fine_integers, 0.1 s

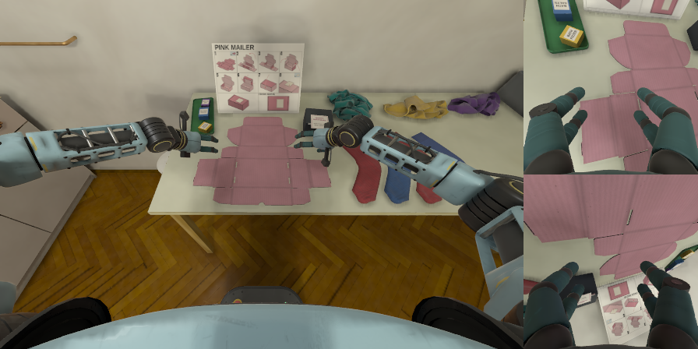R 630 -179 882, 56 31 -76, -9 94 32, 83, tips 19 -51 132, 19 48 134, -19 48 134, -19 -48 134. L 609 209 892, 58 -25 -77, -17 -97 19, 70, tips 19 43 132, 19 -43 132, -19 -43 132, -19 43 132. Base. Head 0 54. Camera 126 0 1389, 58 0 -81, 0 -100 0
63027,-17936,88219,186,24927,4499,8312,1856,-5125,13234,1857,4807,13359,-1857,4808,13359,-1857,-4809,13359,60851,20913,89214,27504,-1474,9270,6971,1857,4339,13185,1857,-4252,13193,-1857,-4251,13194,-1857,4255,13192,0,0,0,-16,9499

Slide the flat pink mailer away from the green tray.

66103,-16350,86961,657,25945,4526,9907,1856,-5805,13074,1857,5806,13084,-1857,5807,13084,-1857,-5808,13084,65820,17781,87066,27379,0,7440,3979,1856,2439,12985,1857,-1652,12793,-1857,-1651,12794,-1857,1655,12792,2,1,0,-21,9499
